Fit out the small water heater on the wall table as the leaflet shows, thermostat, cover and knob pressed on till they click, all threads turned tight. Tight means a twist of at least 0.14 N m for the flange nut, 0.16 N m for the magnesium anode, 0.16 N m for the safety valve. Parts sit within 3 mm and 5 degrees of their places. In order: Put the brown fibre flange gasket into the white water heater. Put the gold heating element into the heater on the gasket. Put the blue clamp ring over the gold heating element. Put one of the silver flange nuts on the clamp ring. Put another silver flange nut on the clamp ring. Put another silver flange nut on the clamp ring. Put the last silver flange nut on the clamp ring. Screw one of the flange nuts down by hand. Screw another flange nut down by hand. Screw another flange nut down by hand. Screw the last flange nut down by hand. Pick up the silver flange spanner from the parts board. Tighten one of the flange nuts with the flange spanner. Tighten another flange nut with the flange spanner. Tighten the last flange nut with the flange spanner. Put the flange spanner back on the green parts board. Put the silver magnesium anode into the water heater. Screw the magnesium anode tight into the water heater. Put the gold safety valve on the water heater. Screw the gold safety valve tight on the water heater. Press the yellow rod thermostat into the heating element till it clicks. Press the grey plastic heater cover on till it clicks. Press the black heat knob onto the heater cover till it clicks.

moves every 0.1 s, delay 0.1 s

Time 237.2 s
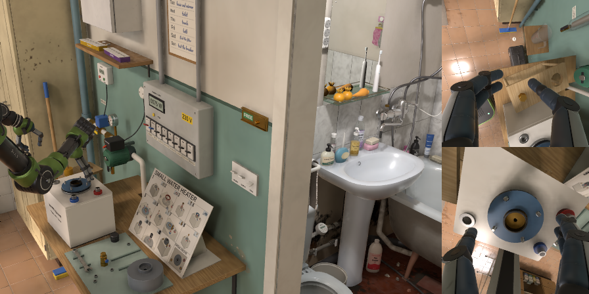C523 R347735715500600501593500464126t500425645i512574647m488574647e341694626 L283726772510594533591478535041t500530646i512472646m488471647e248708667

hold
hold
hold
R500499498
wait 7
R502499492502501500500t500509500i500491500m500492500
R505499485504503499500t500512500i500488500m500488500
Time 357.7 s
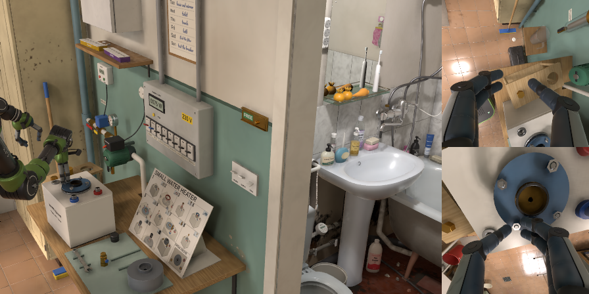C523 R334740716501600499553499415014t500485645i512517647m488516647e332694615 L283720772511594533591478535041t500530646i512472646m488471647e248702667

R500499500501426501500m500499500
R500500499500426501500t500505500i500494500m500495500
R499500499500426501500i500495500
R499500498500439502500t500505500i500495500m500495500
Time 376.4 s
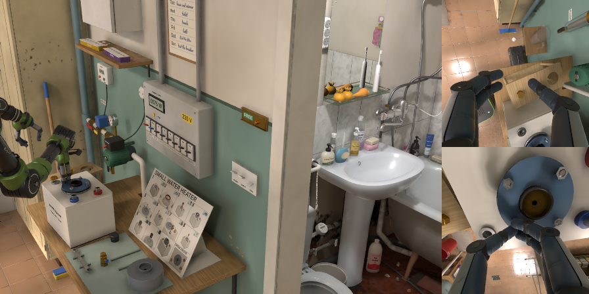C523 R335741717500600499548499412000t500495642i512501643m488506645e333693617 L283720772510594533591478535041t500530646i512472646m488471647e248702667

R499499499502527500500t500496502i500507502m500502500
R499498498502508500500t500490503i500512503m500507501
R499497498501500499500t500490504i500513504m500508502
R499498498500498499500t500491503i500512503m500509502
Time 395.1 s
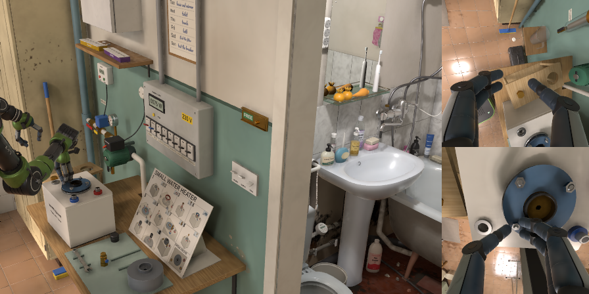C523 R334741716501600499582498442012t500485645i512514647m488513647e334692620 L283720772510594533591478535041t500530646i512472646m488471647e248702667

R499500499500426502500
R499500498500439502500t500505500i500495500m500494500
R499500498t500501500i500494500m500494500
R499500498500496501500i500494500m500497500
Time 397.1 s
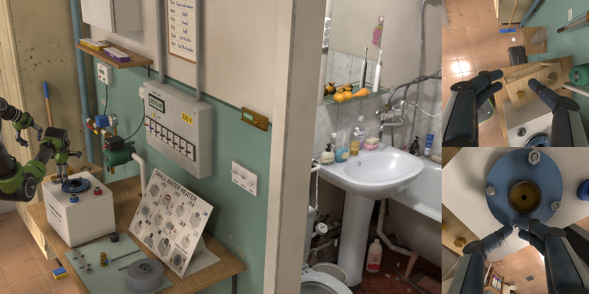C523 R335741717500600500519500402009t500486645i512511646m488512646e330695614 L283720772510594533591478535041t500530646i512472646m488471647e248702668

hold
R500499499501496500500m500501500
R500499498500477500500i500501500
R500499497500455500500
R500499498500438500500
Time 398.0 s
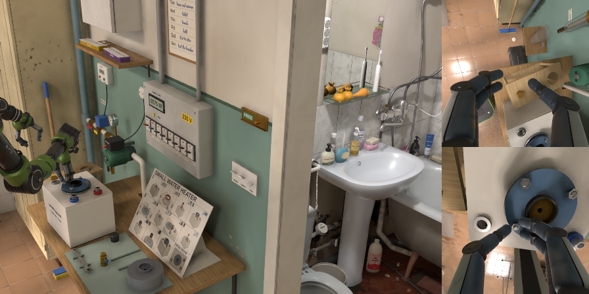C523 R334741716501600500587499452012t500485646i512514647m488514646e334691621 L283720772510594533591478535041t500530646i512472646m488471647e248702667

R499500498500430502500t500506500i500495500
R498500498499451502500t500501500i500495500m500495500
R499500497499478502500i500495500m500495500
R500501498500514501500i500495500m500495500
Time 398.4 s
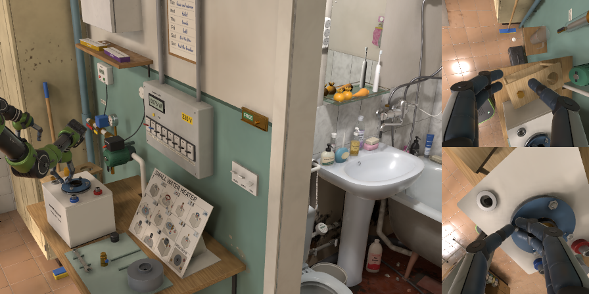C523 R334741716500600501598500518002t500489646i512508647m488509647e337683633 L283720772510594533591478535041t500530646i512472646m488471647e248702667

R500501499500543500500t500506497i500497498m500496498
R500501499500563500500t500508497i500498498
R499500499500572500500i500498499m500496498
R500500499501575500500t500507498
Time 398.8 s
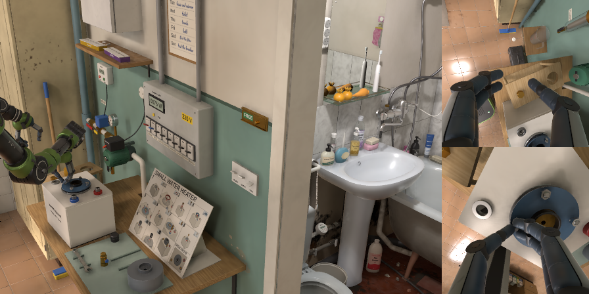C523 R334741716501600500597499476000t500491645i512504645m488507646e336686628 L283720772510594533591478535041t500530646i512472646m488471647e248702667

R501500499501576501500i500499500
R501500499501576501500
R501500499502572501500t500504499m500497499
R500499499502551500500t500501500m500499500
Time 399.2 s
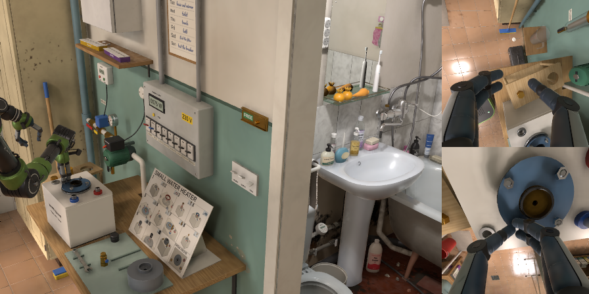C523 R334741717500600498548498412000t500492645i512503645m488507646e333693617 L283720772510594533591478535041t500530646i512472646m488471647e248702668

Rt500499500i500501500m500501500
R500498498502509500500t500498500i500503500m500503500
R500497498501497500500t500497499i500504500m500504499
R500497498500476500500t500496499i500505500m500505500
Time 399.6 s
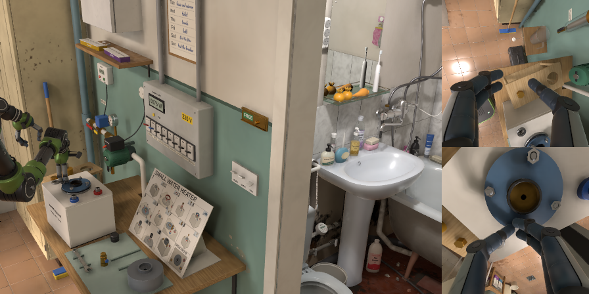C523 R335741717500600500518500402000t500490645i512505645m488508646e330695614 L283720772510594533591478535041t500530646i512472646m488471647e248702668

R499498499500454500500t500495500i500507501m500505500
R499498499501437500500i500507501
R499499499501430501500t500498501
R500498499501427501500
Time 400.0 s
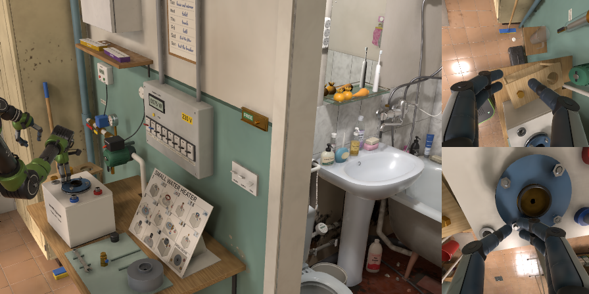C523 R334741716501600499561499421010t500485645i512512646m488513646e332694616 L283720772510594533591478535041t500530646i512472646m488471647e248702667

R499499499501426501500t500503500i500496500m500497500
R499500499501426501500t500505500
R499500498500430501500t500505500m500496500
R499500498500451502500t500505500i500496500m500496500
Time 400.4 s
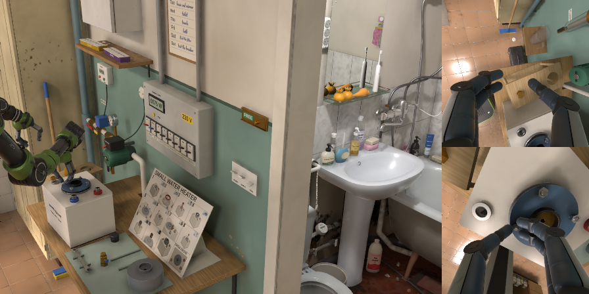C523 R334741716501600501600499490006t500488645i512510646m488511646e336687627 L283720772510594533591478535041t500530646i512472646m488471647e248702667

R499500498499478501500t500499500i500496500m500496500
R500500498499514501500i500496500m500496500
R500500499500543500500t500498500i500496500m500495500
R500500499500563500500t500501500i500501500m500499500
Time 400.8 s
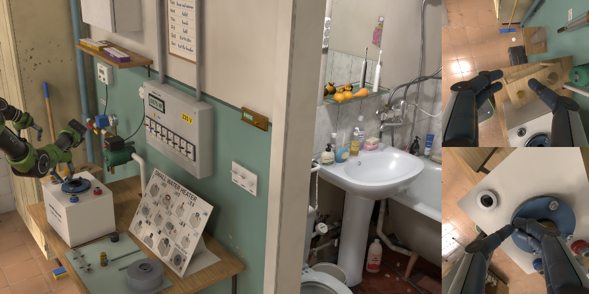C523 R334741716500600500599500511002t500488646i512506646m488508647e337682633 L283720772510594533591478535041t500530646i512472646m488471647e248702667

R500500499500572500500t500507497i500497498m500497498
R499500499501575501500
R500500500501575501500t500507498i500497499m500496498
R500500499502575501500
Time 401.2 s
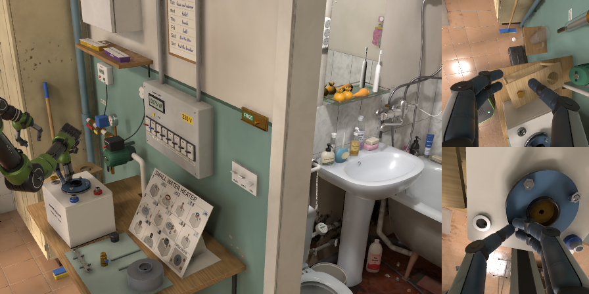C523 R334741716501600499579499439000t500491644i512504645m488507646e335690622 L283720772510594533591478535041t500530646i512472646m488471647e248702667

R501500499502571500500t500503499m500498499
R500499499502551500500t500500499i500501500m500501500
R500498498502527500500t500498500i500502500m500503501
R500497498501509500500t500497500i500504500m500504501
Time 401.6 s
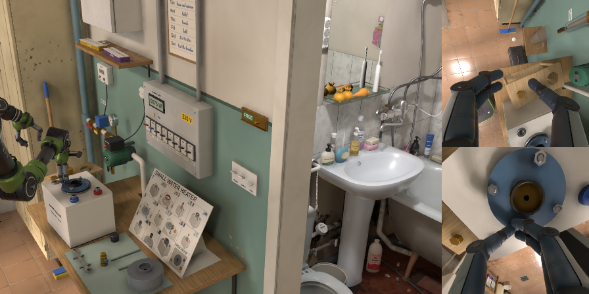C523 R335741717500600500521500402000t500491644i512502645m488505645e331695614 L283720772510594533591478535041t500530646i512472646m488471647e248702668

R499496498501498500500t500496500i500505500m500506501
R499498498500484500500
R499500499500472500500t500502501i500500502m500497501
R500502499501476500500t500502501i500500502m500497501
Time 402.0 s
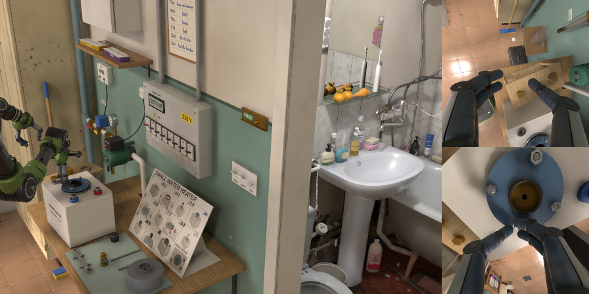C523 R334741717500600500526500403004t500488644i512506644m488511646e330695613 L283720772510594533591478535041t500530646i512472646m488471647e248702667

R500502499501489500500m500496500
R501503499500510500500t500504501i500499502m500496500
R501501499500525500500t500496500i500508501m500506500
R500500499500524500500t500495500i500511501m500508500
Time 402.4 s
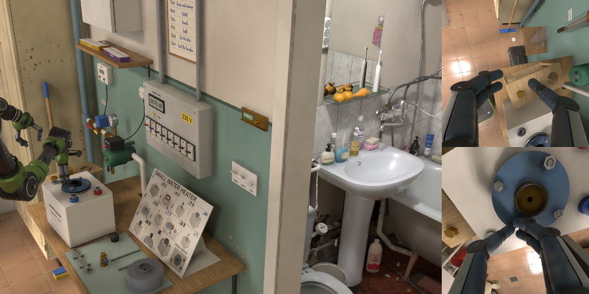C523 R334741717500600500535500406000t500491646i512505646m488507647e331695614 L283720772510594533591478535041t500530646i512472646m488471647e248702667

R500499498500514500500t500493499i500513500m500509499
R500497499501503500500t500497500i500509500m500506500
R500496498501498500500i500502500m500501500
Ri500498500
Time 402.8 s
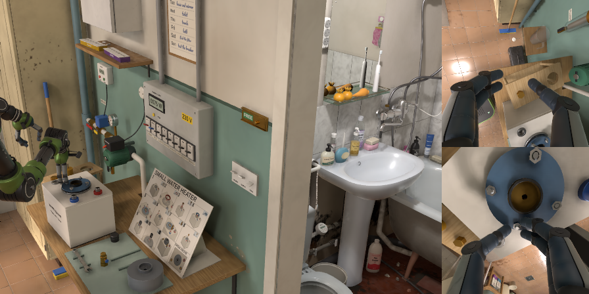C523 R334741717500600500520500402015t500485645i512517646m488516646e330695613 L283720772510594533591478535041t500530646i512472646m488471647e248702668

hold
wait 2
R500499499
R500498499500499500500
R500492499500498500500
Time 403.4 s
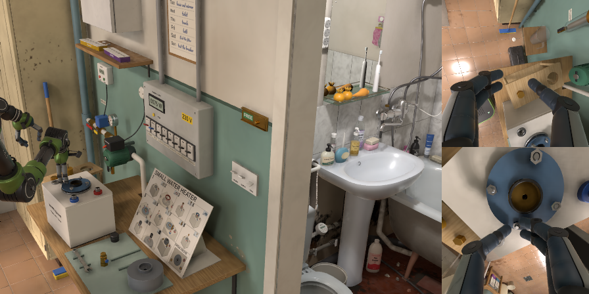C523 R334741717500600501521501402013t500485645i512514646m488514646e330695613 L283720772510594533591478535041t500530646i512472646m488471647e248702667

R501486498501495500500
R502482496504487499500
R504482493506478499500
R507486488507467498500
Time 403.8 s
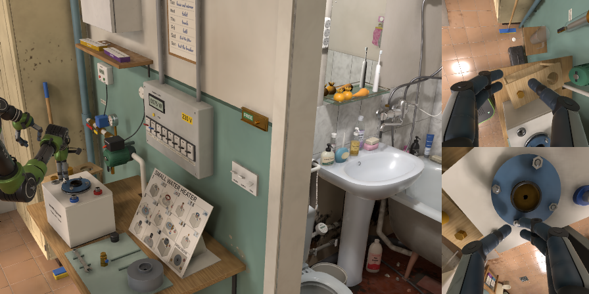C523 R335737716500600503529502404013t500485645i512514646m488514646e331695613 L283720772510594533591478535041t500530646i512472646m488471647e248702667

R511489482507458497500
R514494479505452496500
R516496477503449495500
R516497477500448495500
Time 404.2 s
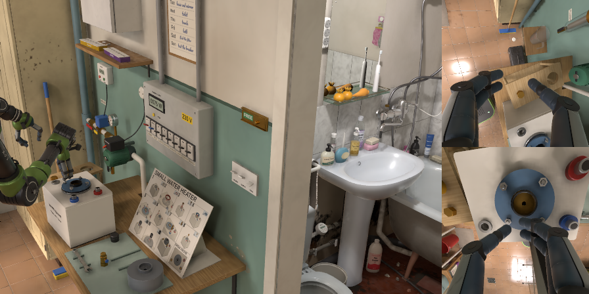C523 R338734711501600510568506427013t500485645i512514646m488514646e333697610 L283720772510594533591478535041t500530646i512472646m488471647e248702667

R516498478497448496500
R515501480495451497500
R512505483493455498500
R509509488492463500500
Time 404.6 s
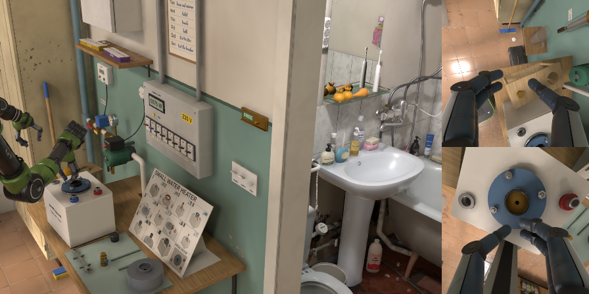C523 R343734705501600508597501475013t500485645i512514646m488514646e337695613 L283720772510594533591478535041t500530646i512472646m488471647e248702668

R505511493492472501500
R502509496494483501500
hold
hold
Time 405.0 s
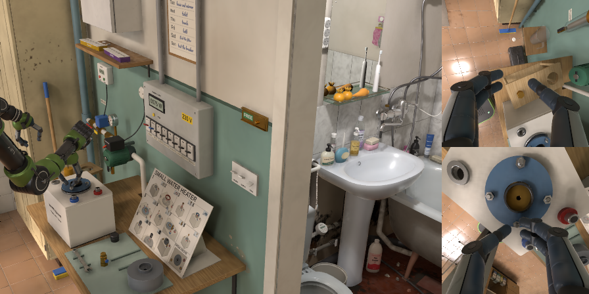C523 R345737703499600501600501505013t500485645i512514646m488514646e340691620 L283720772510594533591478535041t500530646i512472646m488471647e248702667

hold
hold
R500501498500496499500
R501504498500493499500
R501508498500493499500
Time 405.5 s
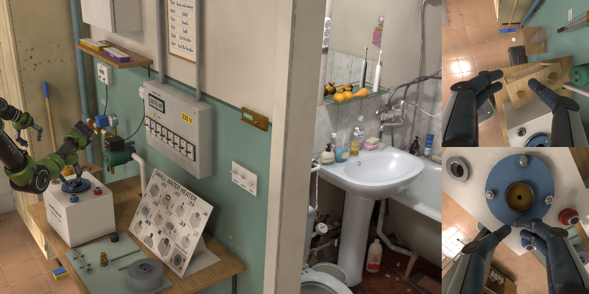C523 R345737703500600500600500507013t500485645i512514646m488514646e340691621 L283720772510594533591478535041t500530646i512472646m488471647e248702667

R501511498t500504500i500497500m500496500
R500510498500499500500t500505500i500496500
R500506498500502500500t500505500i500496500m500495500
R500503498500504500500t500505500i500496500m500495500
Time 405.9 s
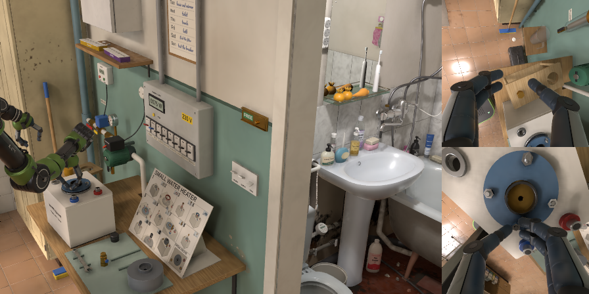C523 R345740703500600500599500513008t500487645i512512646m488512646e340690621 L283720772510594533591478535041t500530646i512472646m488471647e248702667

R500501498500508500500t500499500i500496500m500495500
R501501499501526500500t500499500i500496500m500495500
R501501499501546500500t500502499i500501500m500497499
R501500499501562500500t500511496i500496498m500494497
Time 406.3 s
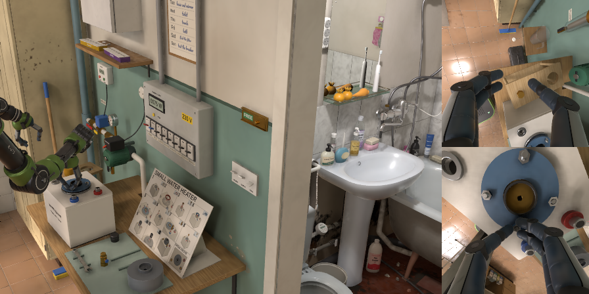C523 R345741703501600500600499503004t500488646i512509647m488509647e339691620 L283720772510594533591478535041t500530646i512472646m488471647e248702667

R500499499501569500500t500519491i500491495m500489494
R500499499501572500500t500524488i500485493m500485493
R501499499501572500500t500522488i500487494m500486493
R502499499501572500500t500521489m500486493
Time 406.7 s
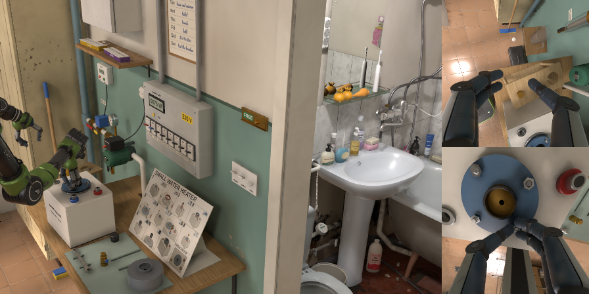C523 R345741703501600499578499437000t500490645i512507645m488507646e336697609 L283720772511594533591478535041t500530646i512472646m488471647e248702667

R502499498502568500500t500516492i500491496m500489495
R501498498502549500500t500505498i500497499m500496499
R500497498502526499500t500499500i500501500m500501500
R500496498501508499500t500498500i500502500m500502500
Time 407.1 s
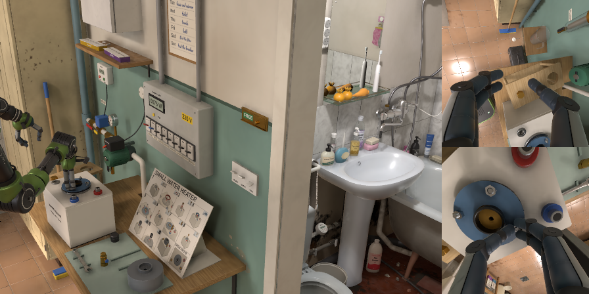C523 R345741703500600499516499401000t500490645i512506645m488507646e332699602 L283720772510594533591478535041t500530646i512472646m488471647e248702667

R500496498501496499500t500497500i500504500m500503500
R500497498500475500500m500503500
R499498498500455500500i500503500
R500498499500439500500i500502500m500503500
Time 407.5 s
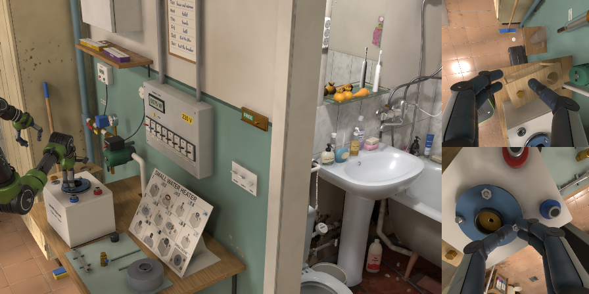C523 R345741703500600500515500401006t500487645i512510645m488510647e332700602 L283720772510594533591478535041t500530646i512472646m488471647e248702668

R499498500500431501500
R500499499500428501500
R499500499500427501500i500498501m500496500
R499500498500428502500m500495500
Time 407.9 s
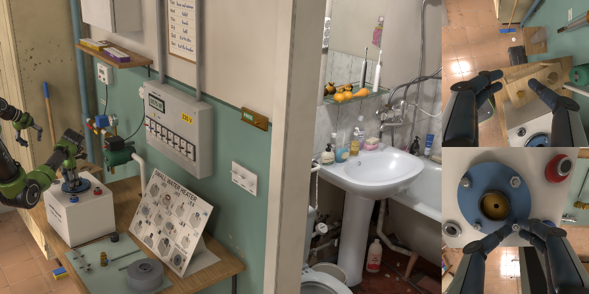C523 R345741703501600499576498435009t500486645i512511645m488513647e336697609 L283720772510594533591478535041t500530646i512472646m488471647e248702668

R499500498500432502500i500497501m500495500
R499500498500452502500i500496500m500495500
R499500499500478501500i500495500m500495500
R500501499500513500500t500503499i500497499m500497499
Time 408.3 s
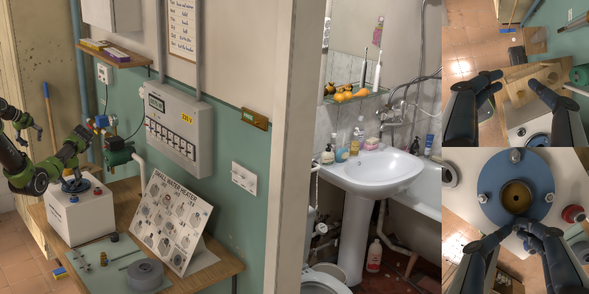C523 R345741703501600500600499503006t500486645i512509647m488508647e339691619 L283720772510594533591478535041t500530646i512472646m488471647e248702667

R500501500500542500500t500511496i500492496m500492496
R500501500500562500500t500518491i500486493m500486492
R500500500500571500500t500519490i500486493m500485492
R500500500501574500500t500518491i500487494m500485493
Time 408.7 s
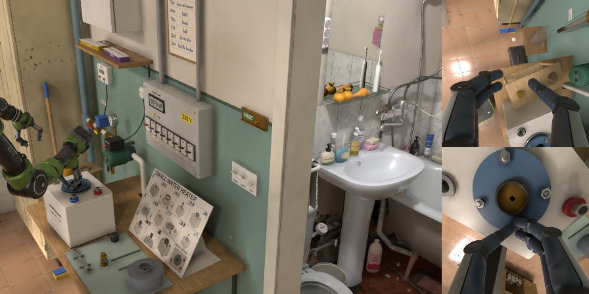C523 R345741703501600499597499475000t500489644i512506645m488506646e338694615 L283720772510594533591478535041t500530646i512472646m488471647e248702667

R500501500501575500500t500510496i500490496m500488495
R500501499501575500500t500511495i500489495m500488494
R500501499502571500500
R500501499502550500500t500506497i500494496m500493496
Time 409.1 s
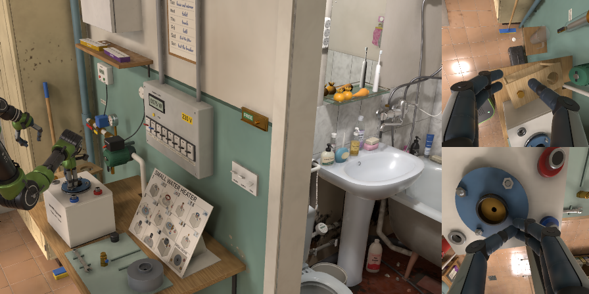C523 R345741703500600498548498412000t500494642i512504645m488504646e334698605 L283720772510594533591478535041t500530646i512472646m488471647e248702668

R499500499502527500500t500498501i500503499m500502499
R499499499501508499500t500491504i500509501m500509501
R499498499501496499500t500490504i500510502m500510501
R499498499500476500500t500489505i500510503m500509502
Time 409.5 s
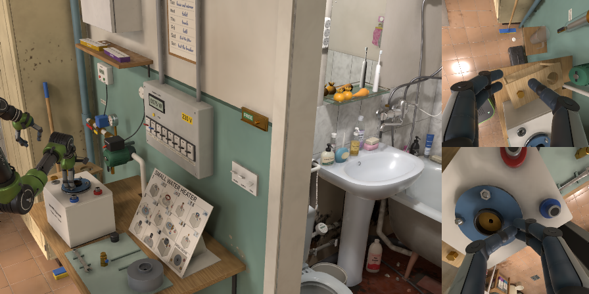C523 R345741703500600499509499400000t500493642i512506644m488506645e332700602 L283720772510594533591478535041t500530646i512472646m488471647e248702668

R500498499500455500500t500493502i500504501m500504501
R500498499500439500500t500498500
R500499499501432501500
R500499499501429501500t500502499
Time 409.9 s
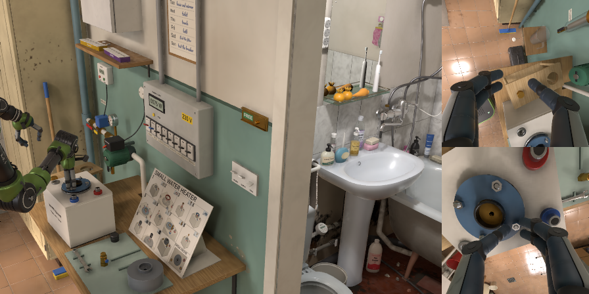C523 R345740703501600499545498411015t500483646i512515647m488514647e334699604 L283720772510594533591478535041t500530646i512472646m488471647e248702668

R499500499501428502500t500505500i500496500m500495500
R499500499500427501500t500505500i500495500
R499501499500431501500t500505500i500495500m500494500
R499500498500451501500i500495500m500494500
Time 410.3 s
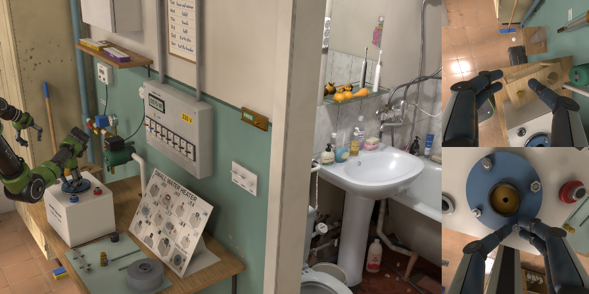C523 R345741703501600500595499469008t500487646i512512647m488512647e338694614 L283720772510594533591478535041t500530646i512472646m488471647e248702668

R499500498500478501500t500500499i500495500m500499500
R500501499500514501500i500495500
R500501499500543500500t500508497i500495498m500492497
R500501499500562500500t500516493i500490495m500485494
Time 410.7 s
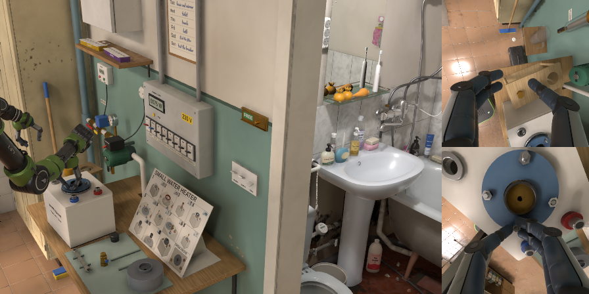C523 R345741703501600500600499505005t500487645i512508647m488511648e339691620 L283720772510594533591478535041t500530646i512472646m488471647e248702667

R500500499500570500500t500522489i500487492m500481491
R500500499500574500500t500520490
R501500499501574500500i500488494
R501502498501575500500t500513494
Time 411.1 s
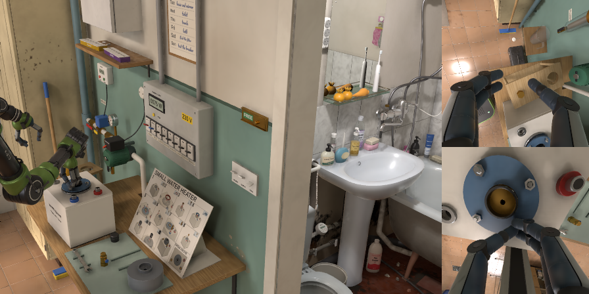C523 R345741703501600499579498439000t500496642i512502644m488506646e336696610 L283720772511594533591478535041t500530646i512472646m488471647e248702667

R501501498502571500500t500513493
R500501498502552500500
Ri500491495
hold
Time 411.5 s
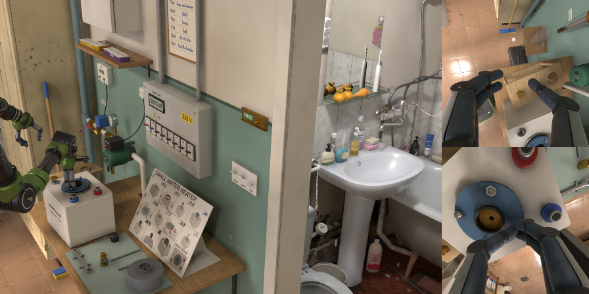C523 R346741703500600499515499401000t500496642i512502644m488506646e332699603 L283720772510594533591478535041t500530646i512472646m488471647e248702668

hold
hold
hold
R499500498500499500500t500511494i500493496m500487493
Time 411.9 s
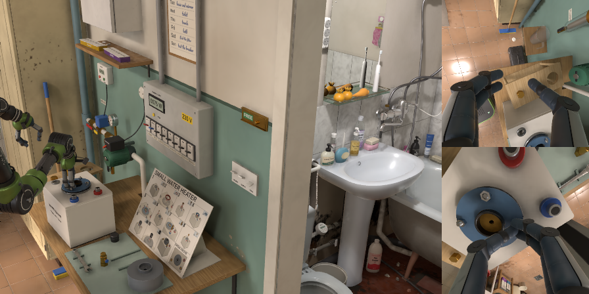C523 R346741703500600500505500400000t500496642i512502644m488506646e332700602 L283720772510594533591478535041t500530646i512472646m488471647e248702668

R499499498500498500500t500503499i500500499m500495497
R499498498500496500500t500493503i500509502m500504500
R499498498500492500500t500489504i500512503m500508501
R498498498500475500500t500489504i500513503m500509501
